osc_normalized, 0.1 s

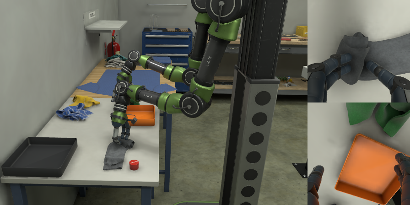R 490 -328 113, 0 1 -100, -86 -50 0, 126, tips 0 -75 145, 12 74 147, -12 74 146. L 470 29 38, -5 -11 -99, 42 90 -12, 27, tips 0 23 146, 12 -21 146, -12 -21 147. Base. Camera 319 1194 686, 0 -93 -37, -100 -1 1

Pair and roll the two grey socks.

[0.000, 0.000, 0.000, 0.000, 0.000, 0.000, -1.00, 0.000, 0.000, 0.000, 0.000, 0.000, 0.000, 0.000, 0.000, 0.000, 0.000, 0.010, 0.002, 0.088, -0.036, 0.002, 0.57, 0.000, 0.000, 0.000, 0.000, 0.000, 0.000, 0.000, 0.000, 0.000, 0.000, 0.000, 0.000]
